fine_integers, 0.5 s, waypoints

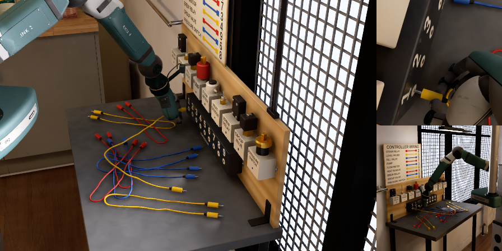R 487 488 51, 17 80 -58, 19 -60 -77, 1, tips 19 34 106, 20 56 107, 7 45 63. Base. Camera 722 -908 808, -12 86 -50, 99 14 0
48685,48787,5095,-22021,-1148,-2940,139,1885,3433,10602,2021,5631,10747,652,4514,6267,0,0,0

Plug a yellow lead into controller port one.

49701,49175,5240,-22255,-807,-2748,0,2204,4744,9889,2160,4438,10025,655,4477,6218,-14,0,1
